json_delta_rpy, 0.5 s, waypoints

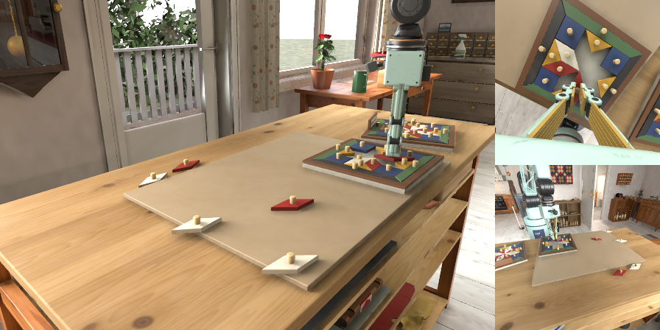R 500 174 895, -1 0 -100, 37 -93 0, 11. Camera 152 1123 1198, 63 -70 -35, -75 -67 -2

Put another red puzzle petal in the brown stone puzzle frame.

{"arm": {"position": {"x": -1.9, "y": -1.0, "z": -8.4}, "rotation": {"roll": 0.0, "pitch": -0.1, "yaw": 0.0}, "grip": 0.00}}
